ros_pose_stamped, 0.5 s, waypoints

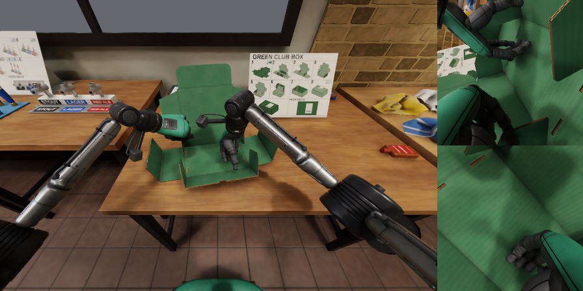R 507 -43 35, -47 -17 -87, 81 30 -50, 64, tips 15 7 125, 21 85 125, 4 86 125, -13 88 122, -27 89 109. L 594 134 70, 54 3 -84, -8 100 -1, 0, tips 20 -37 106, 19 -50 108, 6 -45 63, -10 -43 56, -22 -42 51. Base. Head 0 32. Camera 181 0 440, 71 0 -70, 0 -100 0
right_pose: {position: {x: 0.5073, y: -0.0427, z: 0.0352}, orientation: {x: -0.552, y: -0.793, z: 0.212, w: 0.146}}
right_gripper: {position: 0.0638}
right_thumb: {thumb_x: 0.0152, thumb_y: 0.0068, thumb_z: 0.1247}
right_index: {index_x: 0.0211, index_y: 0.0847, index_z: 0.1253}
right_middle: {middle_x: 0.0040, middle_y: 0.0865, middle_z: 0.1254}
right_ring: {ring_x: -0.0127, ring_y: 0.0879, ring_z: 0.1217}
right_little: {little_x: -0.0271, little_y: 0.0885, little_z: 0.1094}
left_pose: {position: {x: 0.5944, y: 0.1337, z: 0.0702}, orientation: {x: -0.039, y: 0.958, z: 0.006, w: 0.283}}
left_gripper: {position: 0.0000}
left_thumb: {thumb_x: 0.0200, thumb_y: -0.0366, thumb_z: 0.1064}
left_index: {index_x: 0.0195, index_y: -0.0502, index_z: 0.1075}
left_middle: {middle_x: 0.0064, middle_y: -0.0448, middle_z: 0.0628}
left_ring: {ring_x: -0.0100, ring_y: -0.0434, ring_z: 0.0556}
left_little: {little_x: -0.0218, little_y: -0.0417, little_z: 0.0511}
base: {forward: 0.0000, left: 0.0000, turn_left: 0.000}
head: {pan: -0.001, tilt: 0.564}

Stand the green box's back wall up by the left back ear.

right_pose: {position: {x: 0.5138, y: -0.0413, z: 0.0270}, orientation: {x: -0.538, y: -0.776, z: 0.271, w: 0.187}}
right_gripper: {position: 0.0733}
right_thumb: {thumb_x: 0.0153, thumb_y: 0.0066, thumb_z: 0.1247}
right_index: {index_x: 0.0210, index_y: 0.0983, index_z: 0.1239}
right_middle: {middle_x: 0.0039, middle_y: 0.0919, middle_z: 0.1255}
right_little: {little_x: -0.0274, little_y: 0.0902, little_z: 0.1093}
left_pose: {position: {x: 0.6229, y: 0.1415, z: 0.0784}, orientation: {x: -0.038, y: 0.970, z: -0.001, w: 0.239}}
left_thumb: {thumb_x: 0.0215, thumb_y: -0.0540, thumb_z: 0.0962}
left_index: {index_x: 0.0225, index_y: -0.0363, index_z: 0.0969}
left_middle: {middle_x: 0.0064, middle_y: -0.0449, middle_z: 0.0628}
left_ring: {ring_x: -0.0101, ring_y: -0.0437, ring_z: 0.0554}
left_little: {little_x: -0.0212, little_y: -0.0412, little_z: 0.0514}
base: {forward: 0.0001, left: 0.0000, turn_left: 0.000}
